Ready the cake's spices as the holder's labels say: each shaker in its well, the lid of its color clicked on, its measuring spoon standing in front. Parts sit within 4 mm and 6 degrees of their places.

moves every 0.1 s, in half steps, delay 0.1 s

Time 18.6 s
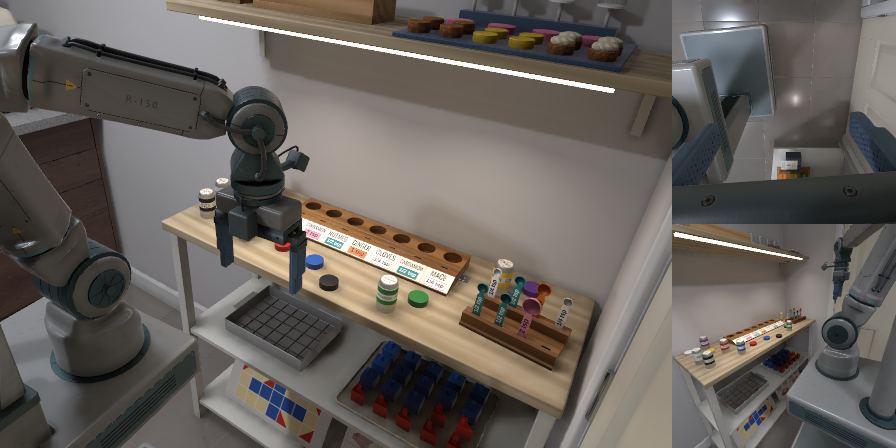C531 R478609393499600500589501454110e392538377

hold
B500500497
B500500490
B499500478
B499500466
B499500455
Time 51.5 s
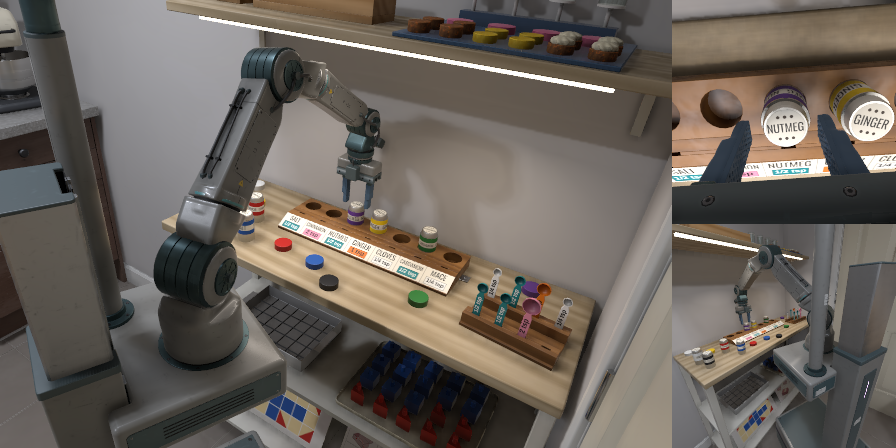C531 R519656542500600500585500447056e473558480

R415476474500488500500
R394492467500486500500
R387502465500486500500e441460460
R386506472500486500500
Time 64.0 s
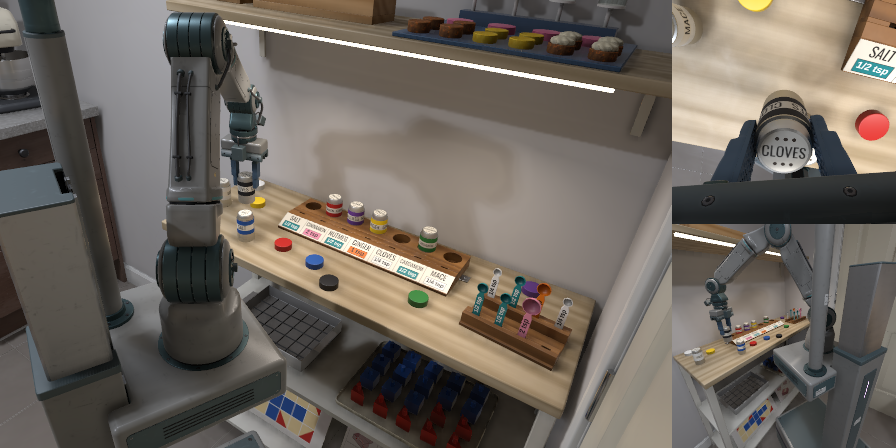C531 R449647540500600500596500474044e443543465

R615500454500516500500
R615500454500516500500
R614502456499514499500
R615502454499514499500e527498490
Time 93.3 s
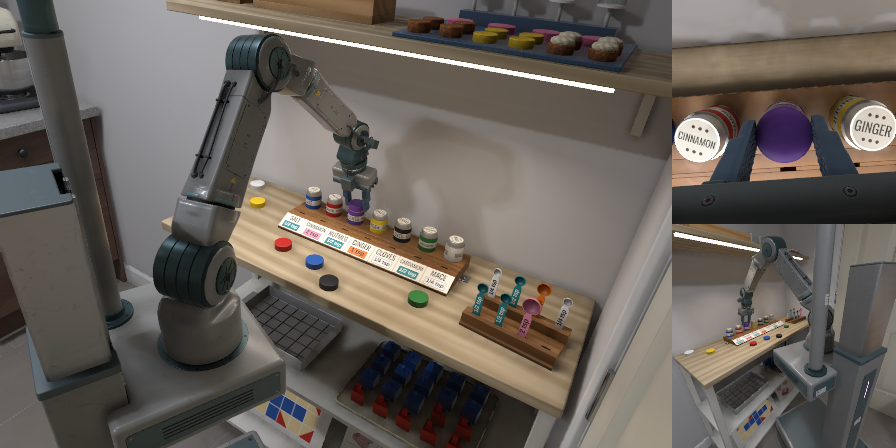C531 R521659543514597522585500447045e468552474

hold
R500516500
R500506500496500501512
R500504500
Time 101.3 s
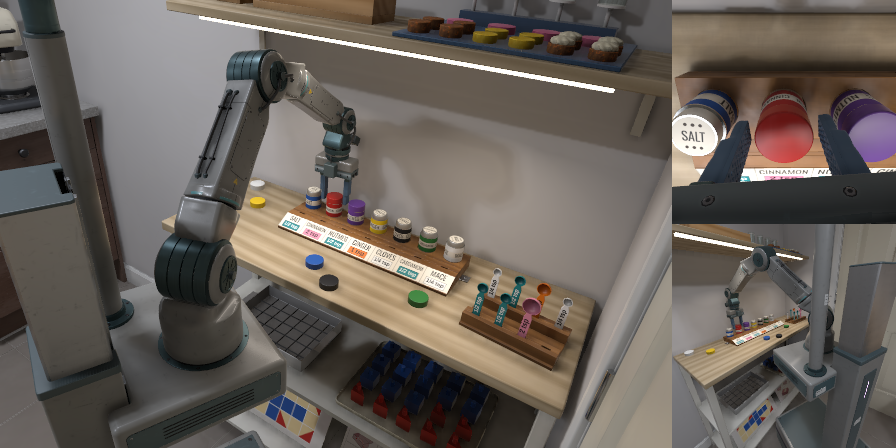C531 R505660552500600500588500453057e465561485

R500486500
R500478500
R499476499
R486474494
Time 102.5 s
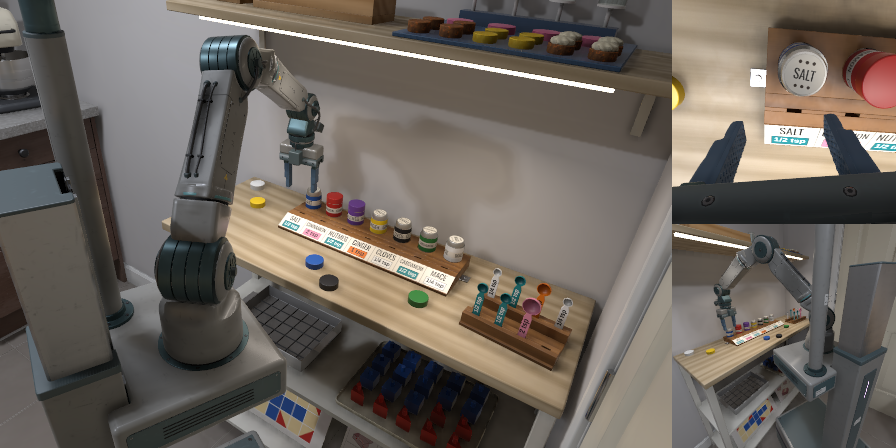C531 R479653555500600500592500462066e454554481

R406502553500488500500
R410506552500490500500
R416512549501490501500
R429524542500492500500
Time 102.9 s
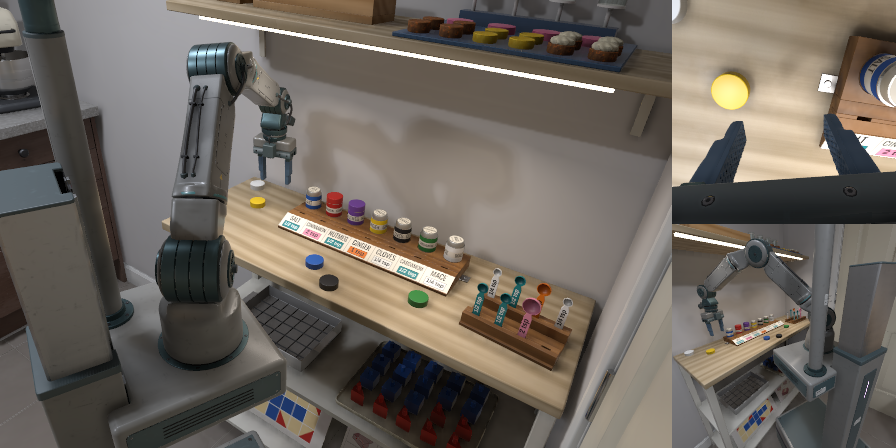C531 R460654566501600500595499469066e446559486

R439538535500492500500
R455552525500492500500
R472560517501492501500
R487550510
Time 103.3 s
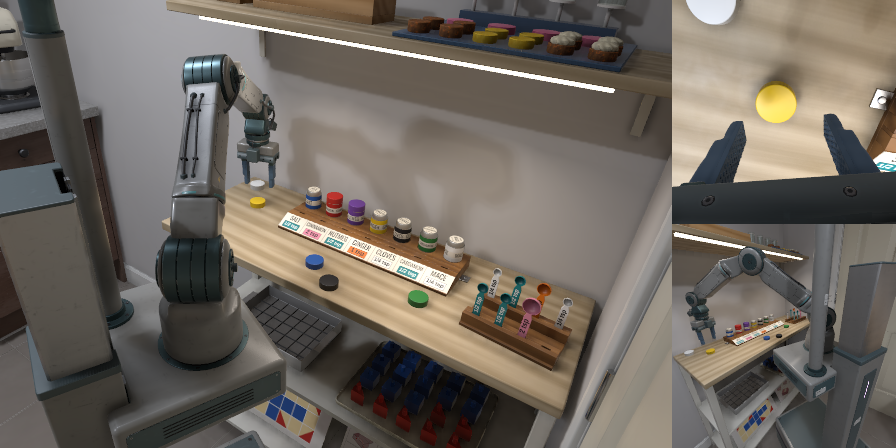C531 R449662572501600500597499474066e441566492

R494536503
R499516499
hold
R500500500
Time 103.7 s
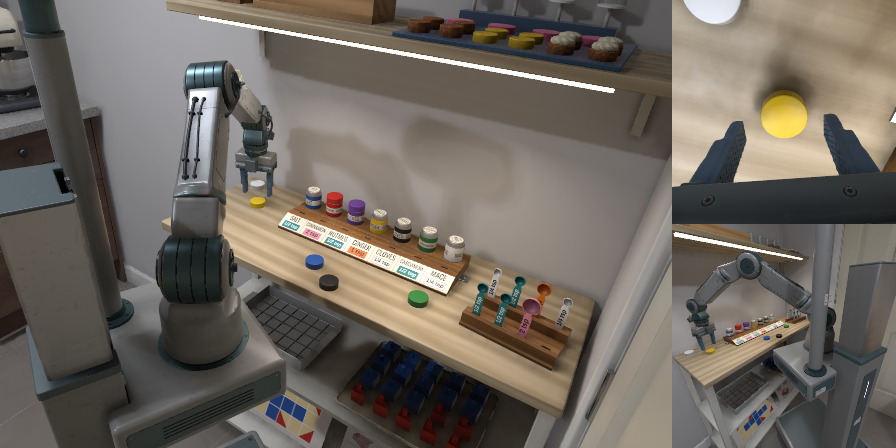C531 R448669573500600500597500476066e440569495

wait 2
R501522501
R501542501
R500550500
R500538500
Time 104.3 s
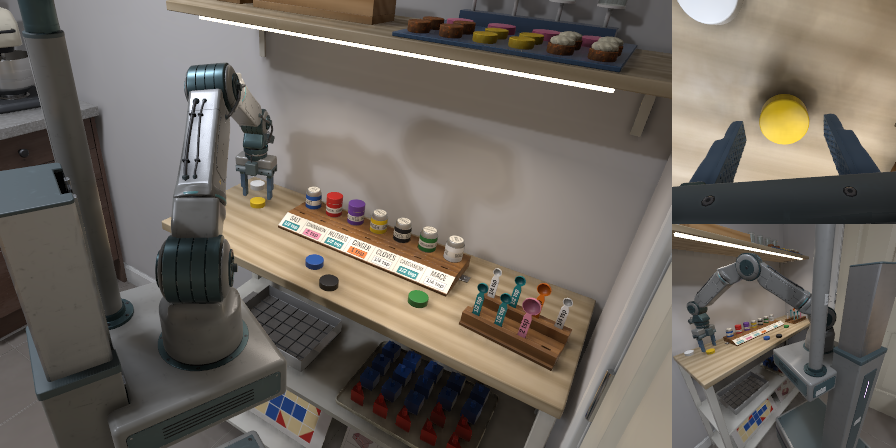C531 R448673573500600500597500476066e440571497

R500522497
hold
R500500500
R500500500500500500460
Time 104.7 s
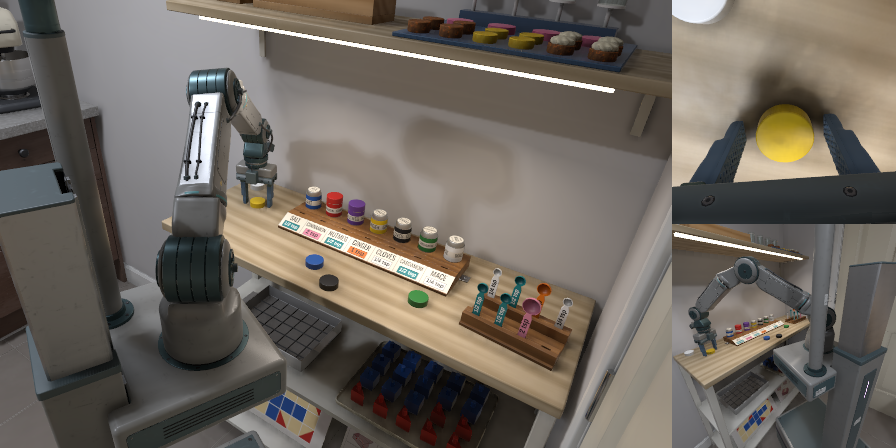C531 R448678573500600500597500476066e441574498

R500500500500500500460
R501500499500500500460
R501500499500500500490
R501498499500500500490
R500488500500500500490
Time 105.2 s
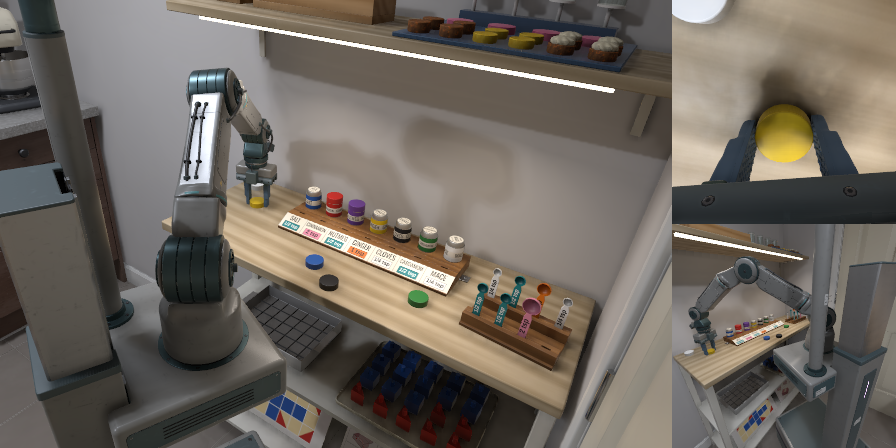C531 R448678573500600500597500476045e441574498

R500474500
R503454500
R510438496500502500500
R524426487500506500500e502464473
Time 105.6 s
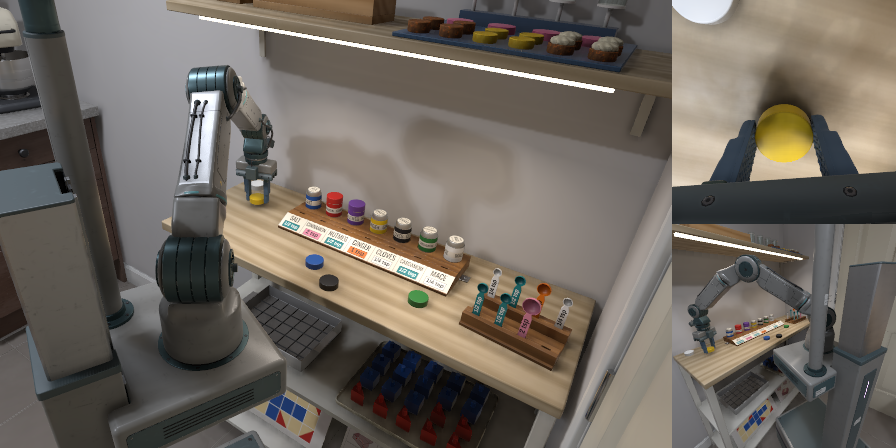C531 R448674573500600500597500476045e441571497

R543420481500510500500
R565430469500512500500
R585446461497514500500
R598466454497514500500
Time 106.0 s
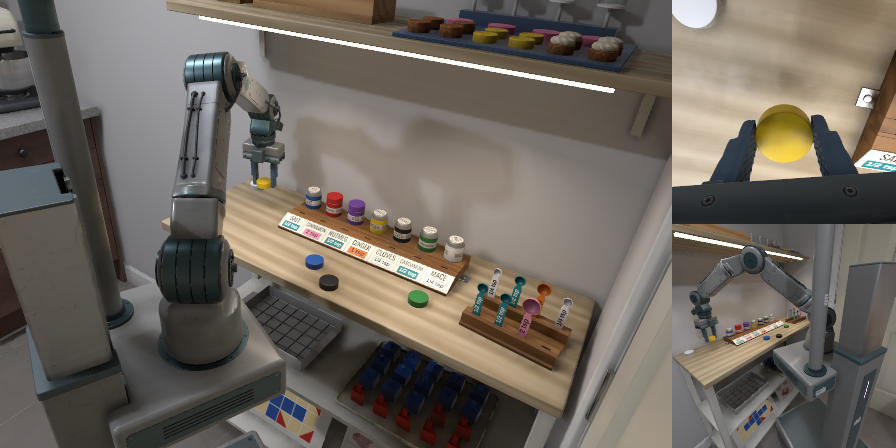C531 R456659570500600501595500470045e443563490

R601478451500512500500
R602486450500512500500
R604488451500512500500
R604492451499512499500
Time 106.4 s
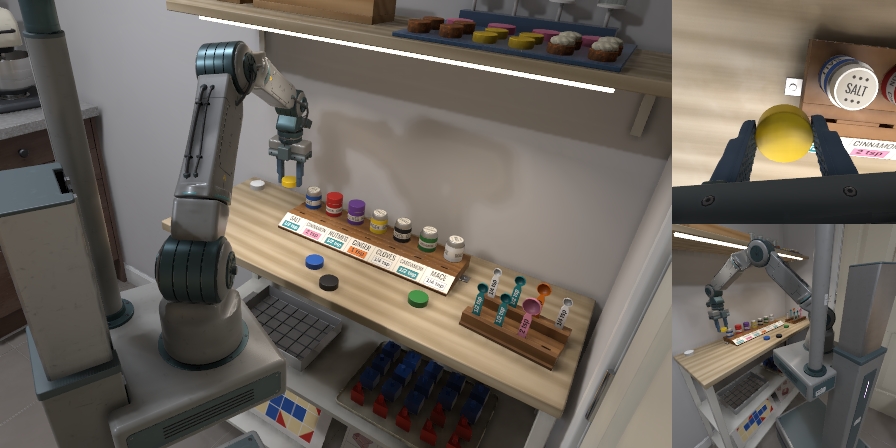C531 R476653560500600500592500462045e451557484

R604492451500512500500
R604492451500514500500
R604492451500514500500
R604494451499512499500
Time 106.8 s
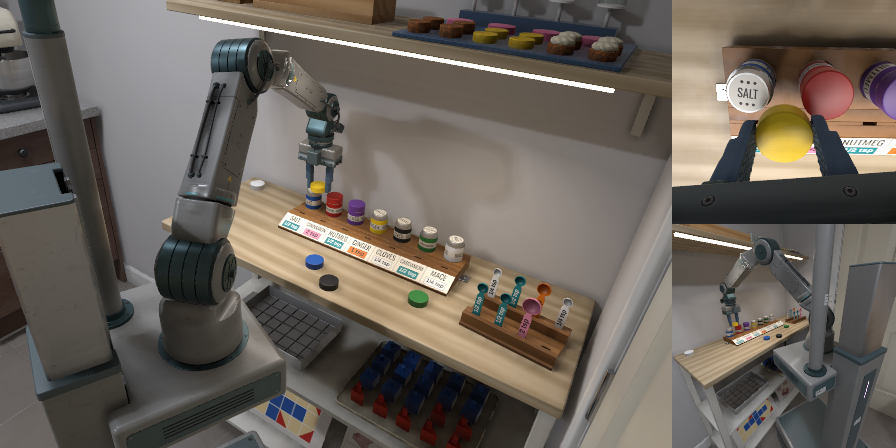C531 R497652551500600500589500454045e460555480

R604492451499512499500e538502490
R604494451500512500500e538504493
R601494451500512500500
R595500454500512500500
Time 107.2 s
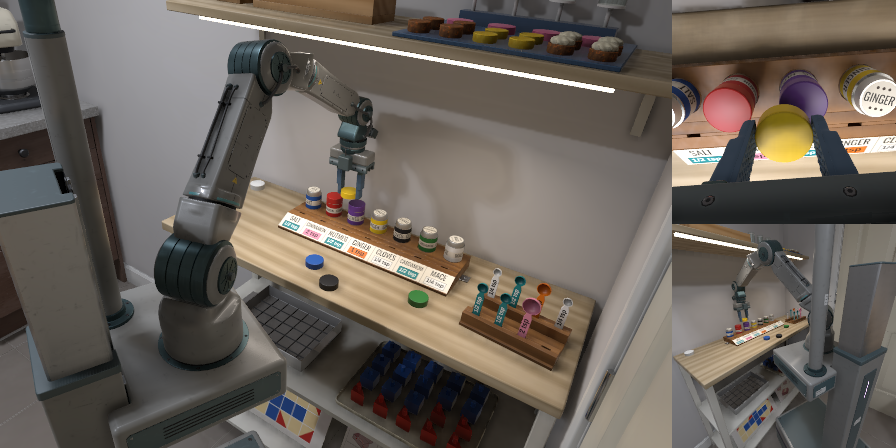C531 R518650541500600500584500446045e468555478

R584506460500510497500
R557514472
R531516486500502500500
R511510494
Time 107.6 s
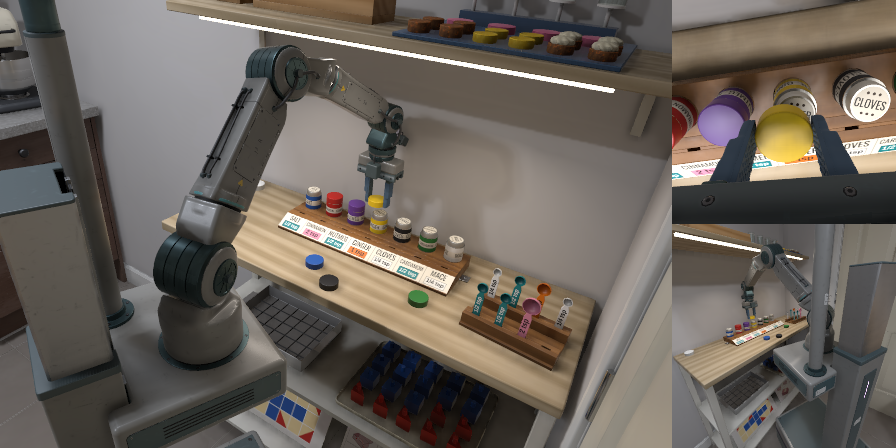C531 R534651533500600500581500441045e476557477

hold
hold
hold
hold
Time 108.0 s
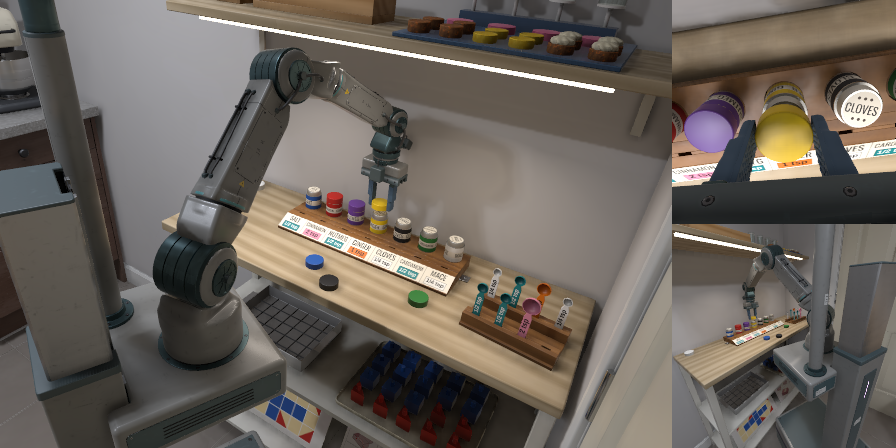C531 R536653533500600500580500440045e477558478

R501510501
R503518500
R503524500
R501522499
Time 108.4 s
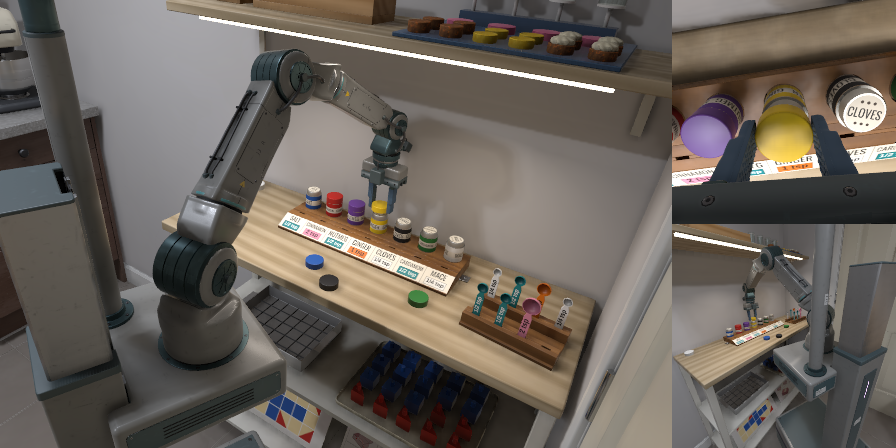C531 R536655533500600500580500440045e478559478

R500520500
R500520500
R500520500
R500520500
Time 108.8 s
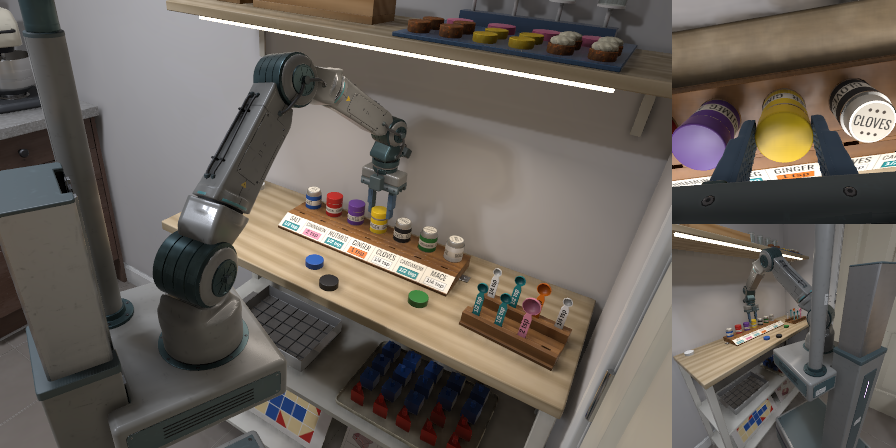C531 R536659533500600500580500440045e479560479

R500520500
R500526500
R500528500
hold
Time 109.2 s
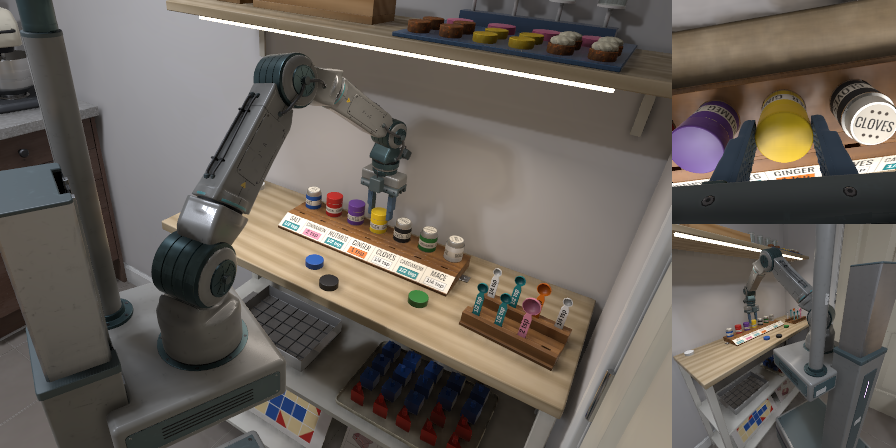C531 R536660533500600501580500440045e479560480

hold
R500516500
R500504500499500501512
R500502500
hold
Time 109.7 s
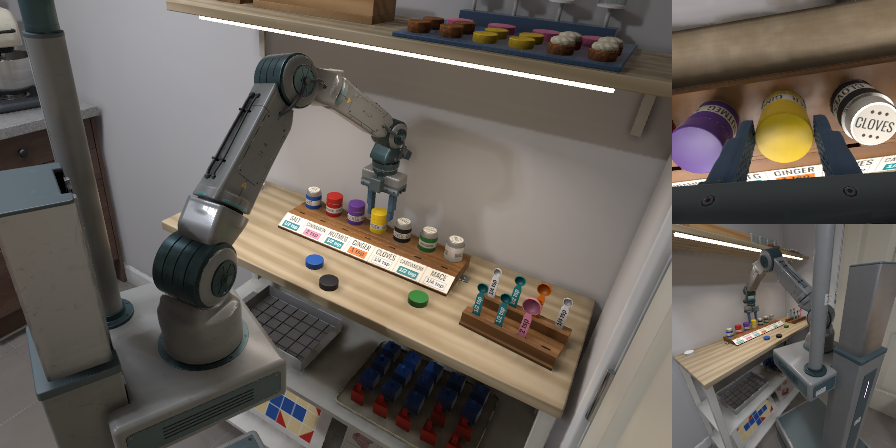C531 R536660533499600500580501440057e479560479

hold
hold
R500492500
R500486500
R500478500
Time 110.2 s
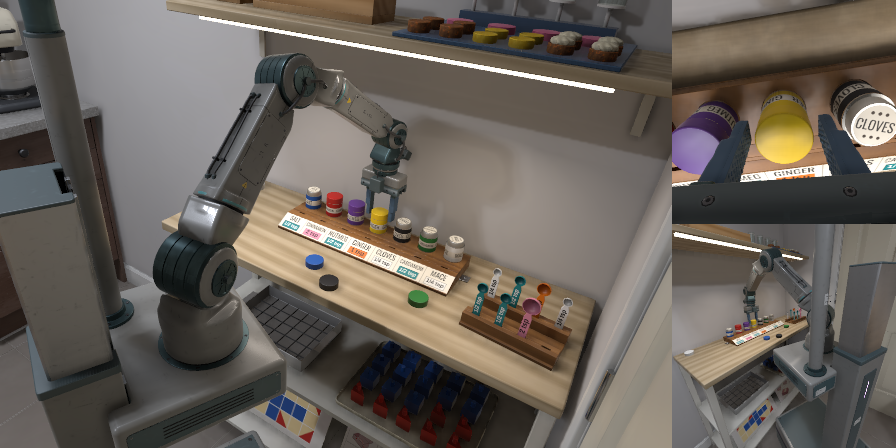C531 R536660533500600500580500440057e479560479

R499478496
R489480483
R479486464500500500509
R464498440
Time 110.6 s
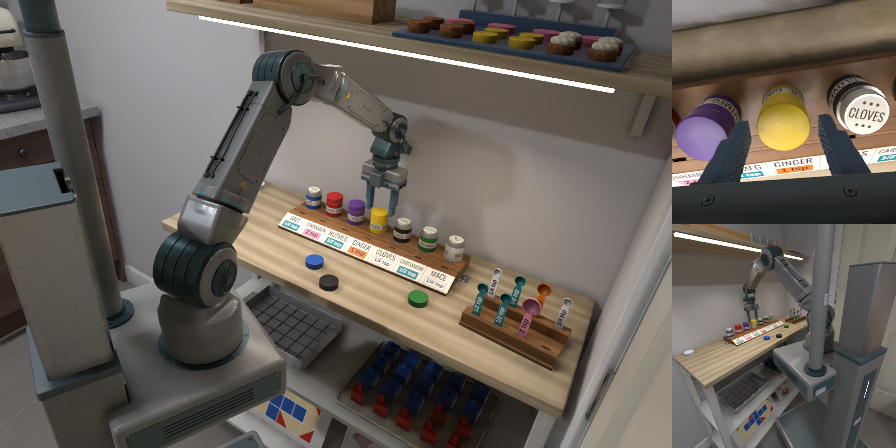C531 R535656532500600500580500440057e478558477

R451512419500502500500
R443522405500504500500
R441526403e462458450
R441526403500502500500
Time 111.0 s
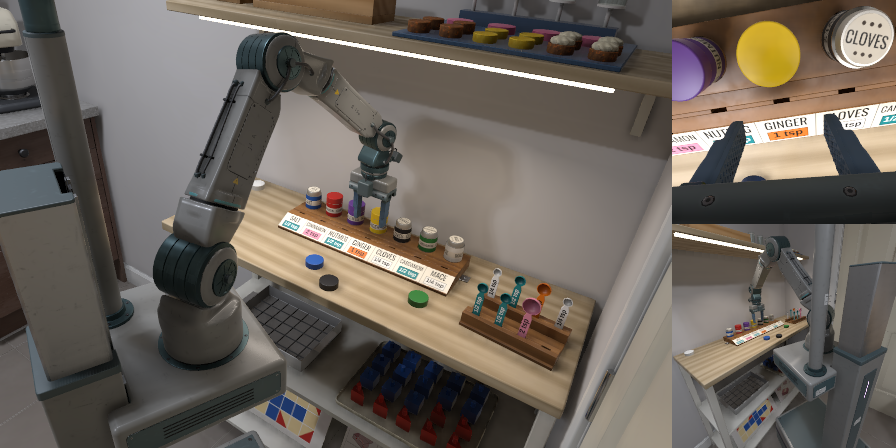C531 R526657517500600500580500439066e472549468

R440528402499502501500
R441526401499504501500
R441528403
R446526410500502500500
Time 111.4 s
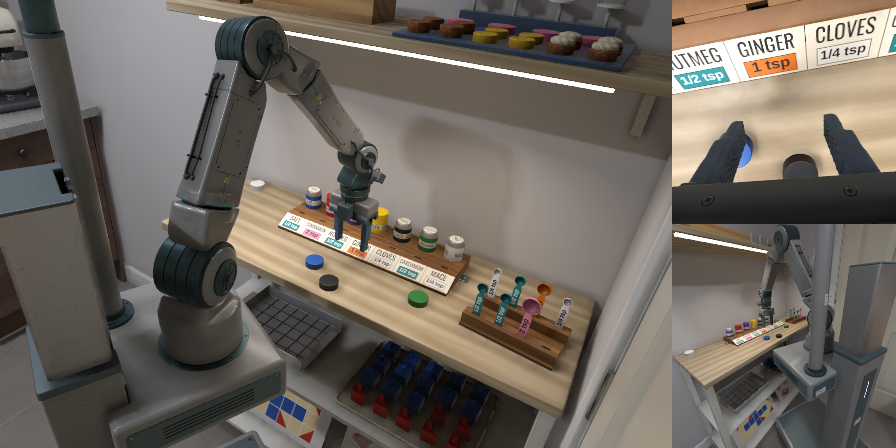C531 R515663497500600500578500438066e466542458

R451522419500502500500
R464516440
R476510462
R489506483
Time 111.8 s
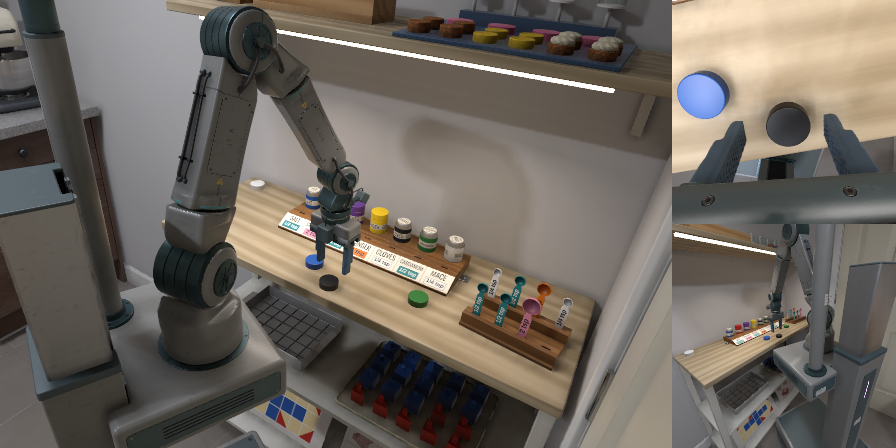C531 R505667481500600501578500437066e463538449

R497502494
hold
hold
R503518500
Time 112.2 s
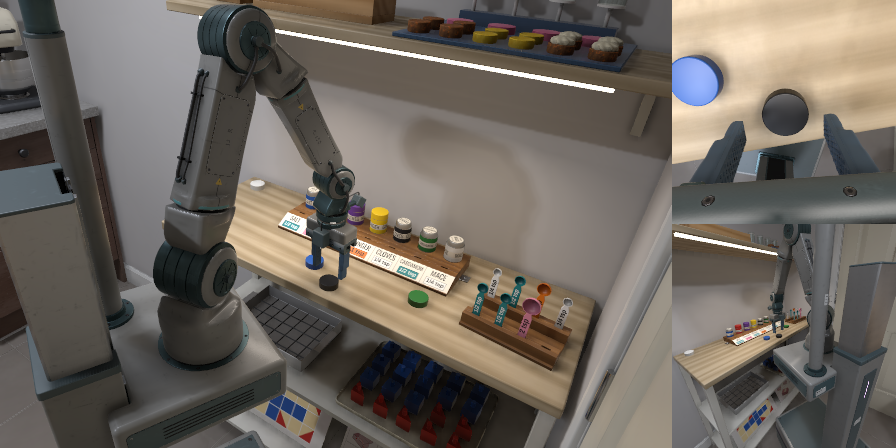C531 R504668479500600500578500437066e463537448

R503536500
R503546500
R500542500
R499532499
